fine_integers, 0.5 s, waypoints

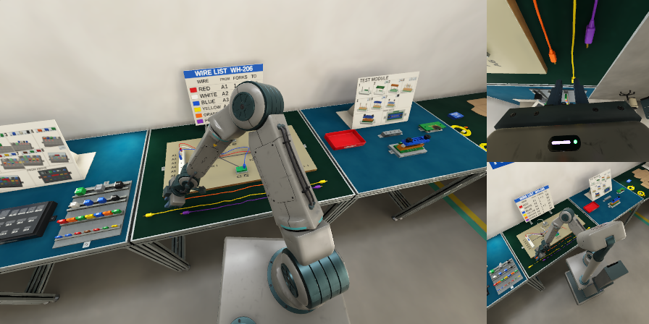R 320 480 921, -7 60 -79, -96 -25 -10, 22. Base. Camera -1 153 1605, 62 2 -78, 3 -100 0
31970,47989,92060,-20888,15558,6088,2158,0,0,0

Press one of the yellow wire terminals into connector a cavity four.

29961,52000,91148,-19034,15862,8491,2158,3,2,-4
